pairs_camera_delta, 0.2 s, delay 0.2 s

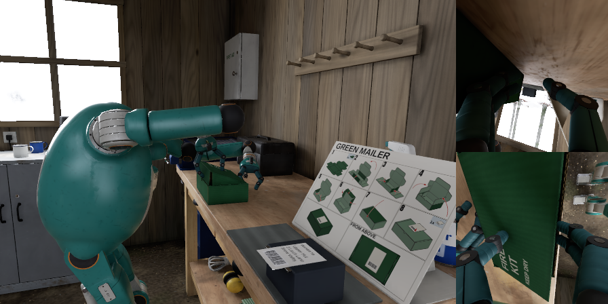R -68 79 1221, 19 96 22, -94 25 -25, 72, tips 0 -46 145, 12 43 147, -12 43 147. L 96 145 1255, -3 71 -71, 98 14 11, 33, tips 0 26 146, 12 -24 147, -12 -24 147. Base. Camera 375, 1 -99 -16

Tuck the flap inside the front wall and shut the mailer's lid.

R: position x=-3 y=+1 z=-1 rotation rx=-2.9 ry=-1.4 rz=+8.7 grip=-16 thumb thumb_x=+0 thumb_y=+7 thumb_z=+0 index index_x=+0 index_y=-5 index_z=+0 middle middle_x=+0 middle_y=-5 middle_z=+0 | L: position x=-1 y=+1 z=+0 rotation rx=+0.0 ry=-0.4 rz=-0.2 grip=+2 thumb thumb_x=+0 thumb_y=+0 thumb_z=+0 index index_x=+0 index_y=-3 index_z=-1 middle middle_x=+0 middle_y=+0 middle_z=+0
